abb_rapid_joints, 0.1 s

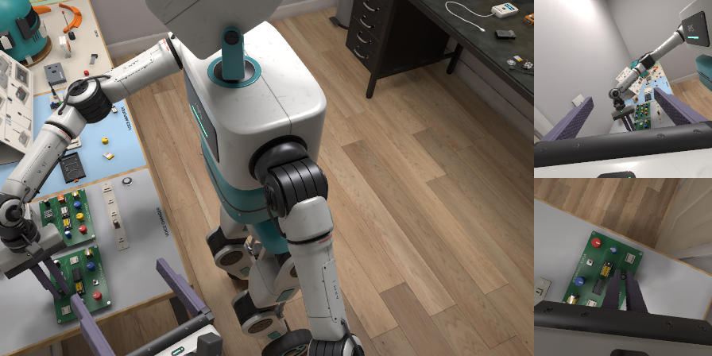R joints 75 0 -89 46 -86 72 -62, 548 52 817, -7 28 -96, 96 27 0, 11. L joints 1 48 38 110 -47 88 -66, 368 291 1171, 29 -95 -7, -91 -26 -32, 128. Torso joints 371. Base. Camera 294 647 1814, -26 -57 -78, -92 40 2
T_ROB_R: MoveAbsJ [75.4,0.4,-89.1,46.5,-86.1,71.9,-62.3], vmax, fine, tool0;
T_ROB_R: g_MoveTo 11.2;
T_ROB_L: MoveAbsJ [1.2,47.9,38.2,109.9,-46.5,88.1,-65.8], vmax, fine, tool0;
T_ROB_L: g_MoveTo 128.0;
Set_torso [371.0];
Set_base [0.0,0.0,0.0];

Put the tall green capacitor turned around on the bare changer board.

T_ROB_R: MoveAbsJ [75.6,0.5,-89.1,46.7,-86.1,72.1,-62.0], vmax, fine, tool0;
T_ROB_R: g_MoveTo 26.2;
T_ROB_L: MoveAbsJ [1.0,47.9,38.3,109.9,-46.5,88.1,-65.8], vmax, fine, tool0;
